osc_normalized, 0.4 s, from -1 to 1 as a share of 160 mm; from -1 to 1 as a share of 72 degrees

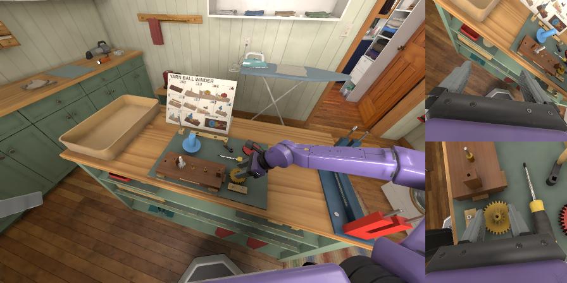R 454 -161 63, 26 55 -80, 90 -43 0, 46. L 290 404 283, 65 -15 -74, 0 -98 19, 94. Base. Head -6 46. Camera 131 -8 592, 69 -8 -72, -11 -99 0

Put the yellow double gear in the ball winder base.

[0.005, 0.005, -0.016, 0.005, 0.001, 0.008, 0.03, 0.000, 0.000, 0.000, 0.000, 0.000, 0.000, -1.00, 0.000, 0.000, 0.000, 0.000, 0.000]
